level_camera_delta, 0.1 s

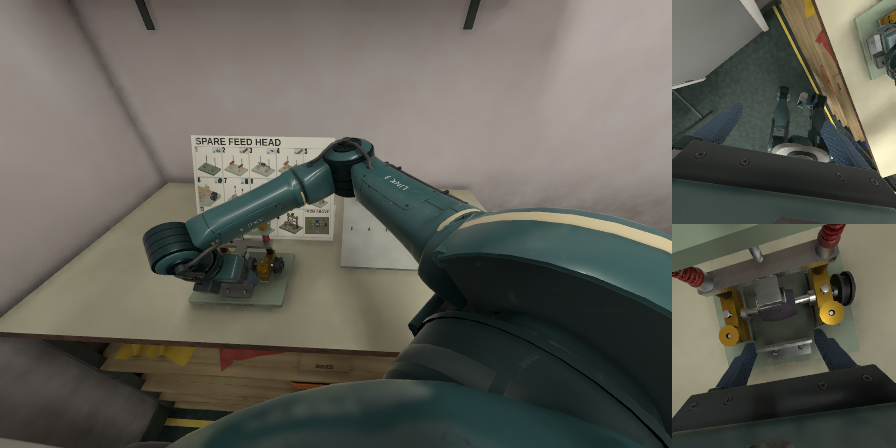R -232 425 311, 1 91 41, 100 1 -5, 80. L -316 161 1, 0 100 0, 74 0 67, 110. Base. Head -42 40. Camera 1325, 0 64 77, 100 0 0

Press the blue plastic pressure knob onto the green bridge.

R500487493 B500500500 E501500
